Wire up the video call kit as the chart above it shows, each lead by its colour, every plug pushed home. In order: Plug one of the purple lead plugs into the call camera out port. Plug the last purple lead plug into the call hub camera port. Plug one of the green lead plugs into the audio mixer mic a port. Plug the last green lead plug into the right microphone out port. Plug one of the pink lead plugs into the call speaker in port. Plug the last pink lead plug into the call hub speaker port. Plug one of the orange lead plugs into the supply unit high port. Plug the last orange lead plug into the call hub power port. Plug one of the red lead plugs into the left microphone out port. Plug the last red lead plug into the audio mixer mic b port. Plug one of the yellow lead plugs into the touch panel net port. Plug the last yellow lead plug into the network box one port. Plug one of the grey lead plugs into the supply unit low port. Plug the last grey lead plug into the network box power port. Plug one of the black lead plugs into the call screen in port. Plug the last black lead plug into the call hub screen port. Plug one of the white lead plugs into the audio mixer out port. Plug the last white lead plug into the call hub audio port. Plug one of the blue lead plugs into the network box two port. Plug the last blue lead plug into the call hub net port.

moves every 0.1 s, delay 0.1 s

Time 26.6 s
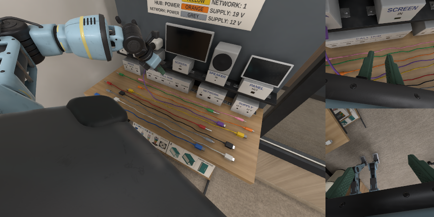C550 R605554240500600501570500428110e612514163 L509595384549582529550501413024e409539344 E544550

L541515475499519499500
L540513475499519500500
L540511474500520500500
L539511472500520499500
L539511471500520499500e531499509
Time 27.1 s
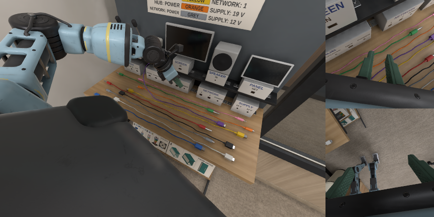C550 R605554240500600501570500428110e612514163 L530602370557582509516500401024e424539350 E544550

L538510471500519499500
L538510470499519499500
L536512469499520500500
L537509468500520500500e537506504
L537510467500519500500e540507503
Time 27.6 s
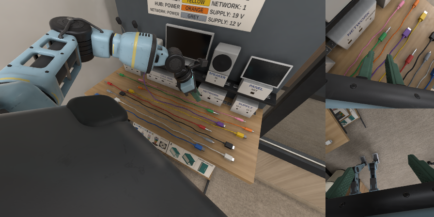C550 R605555240501600501570500428110e612514164 L548608355557582490483500401024e444542353 E544550

L536510468500519499500e541510501
L535510468500520499500e539514498
L535511469500519499500e540515495
L531517471499517500500e539517493
L521517481499511500500
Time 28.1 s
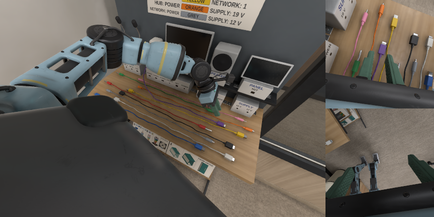C550 R605554240501600501570500428110e612514163 L567614337550581471450500413024e465548351 E544550

L510514491500505499500
L503508498
hold
L500500500500500500500
hold
L500501500500500500497
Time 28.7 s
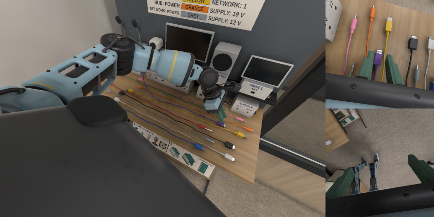C550 R605554240500600501570500428110e612514163 L569618335549581468446500416024e469551350 E544550

L499508501501499501500
L498515501
L499517501501499500500
L500514501
L500510500
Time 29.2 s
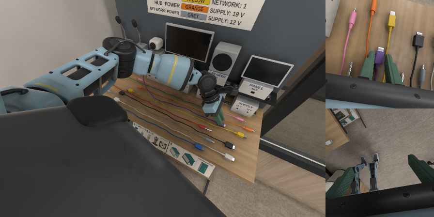C550 R605554240500600501570500428110e612514163 L569624335549582470447501415021e469554349 E544550

L500507500
L500503500
L500502500
L500502500500500500479
hold
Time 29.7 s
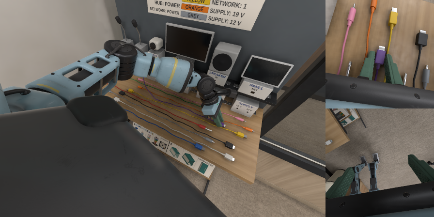C550 R605554240500600501570500428110e612514164 L569626335549581470447501415017e469556349 E544550

hold
hold
hold
hold
L499491501
L496479502500498500500e493484504
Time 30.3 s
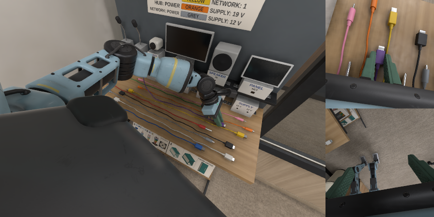C550 R605554240500600501570500428110e612514163 L569625335549582470447501415017e469555349 E544550

L486470507500492500500e480475507
L473470513500486500500e466472508
L466477517500483500500
L465486518500481500500
L465493518499481500500
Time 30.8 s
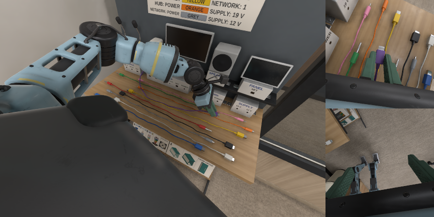C550 R605555240500600501570500428110e612514163 L554612343557581485473501404017e452543353 E544550

L465495518499481500500
L465498518500481500500e465491498
L465499518501480500500
L465499518500480500500
L465498519500481500500
